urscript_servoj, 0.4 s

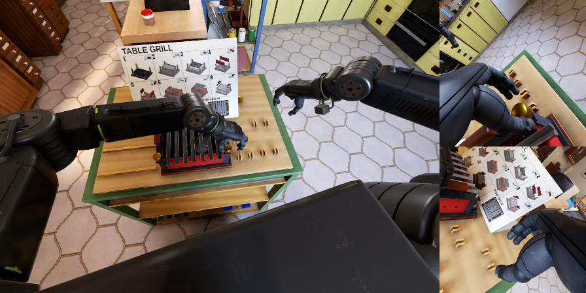R joints 113 98 -122 128 75 -42 9, 421 -332 214, 10 5 -99, 90 42 11, 40, tips 12 13 104, 20 66 105, 6 66 105, -9 34 55, -18 32 50. L joints 78 10 -99 96 88 -43 -18, 378 -148 132, 0 -2 -100, 17 98 -2, 41, tips 17 -10 105, 20 -62 106, 5 -64 105, -8 -34 55, -18 -32 50. Torso joints 733. Base. Head -18 59. Camera 115 -22 627, 49 -16 -86, -31 -95 0
servoj([1.9676, 1.7065, -2.1303, 2.2329, 1.3160, -0.7268, 0.1629]) # right
rq_move(127) # right
set_thumb([0.012, 0.013, 0.104]) # right
set_index([0.020, 0.066, 0.105]) # right
set_middle([0.006, 0.066, 0.105]) # right
set_ring([-0.009, 0.034, 0.055]) # right
set_little([-0.018, 0.032, 0.050]) # right
servoj([1.3583, 0.1736, -1.7348, 1.6704, 1.5316, -0.7461, -0.3101]) # left
rq_move(127) # left
set_thumb([0.017, -0.010, 0.105]) # left
set_index([0.020, -0.062, 0.106]) # left
set_middle([0.005, -0.064, 0.105]) # left
set_ring([-0.008, -0.034, 0.055]) # left
set_little([-0.018, -0.032, 0.050]) # left
set_torso([0.733])
set_base([0.000, 0.000, 0.0000])
set_head([-0.3129, 1.0350])

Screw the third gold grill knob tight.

servoj([1.9662, 1.7082, -2.1318, 2.2347, 1.3129, -0.7245, 0.1636]) # right
rq_move(126) # right
set_middle([0.006, 0.067, 0.105]) # right
servoj([1.3737, 0.2024, -1.7600, 1.6899, 1.5216, -0.7408, -0.2937]) # left
rq_move(144) # left
set_thumb([0.012, -0.015, 0.104]) # left
set_index([0.020, -0.064, 0.106]) # left
set_middle([0.006, -0.063, 0.105]) # left
set_torso([0.734])
set_base([0.000, 0.000, -0.0003])
